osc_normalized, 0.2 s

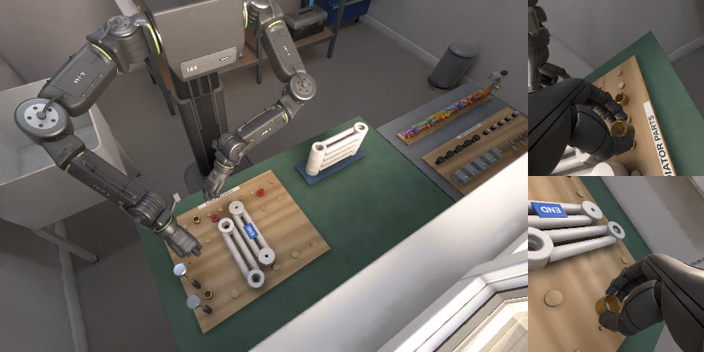R 557 -305 865, 0 0 -100, 92 39 0, 19, tips 13 22 104, 20 53 105, 5 53 105, -8 34 50, -18 34 45. L 418 -168 867, 0 -1 -100, -30 96 -1, 18, tips 13 -22 104, 20 -51 105, 5 -54 105, -8 -34 50, -18 -33 45. Base. Camera 866 -256 1642, -45 30 -84, 52 85 2

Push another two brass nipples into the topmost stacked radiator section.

[-0.031, 0.261, 0.074, 0.009, 0.004, 0.082, 0.90, 0.000, 0.000, 0.000, 0.000, 0.000, 0.000, 0.000, 0.000, 0.000, 0.000, 0.000, 0.000, 0.000, 0.000, 0.000, 0.030, 0.274, 0.100, 0.010, -0.006, 0.150, 0.92, 0.000, 0.000, 0.000, 0.000, 0.000, 0.000, 0.000, 0.000, 0.000, 0.000, 0.000, 0.000, 0.000, 0.000, 0.000, 0.000, 0.000, 0.000]
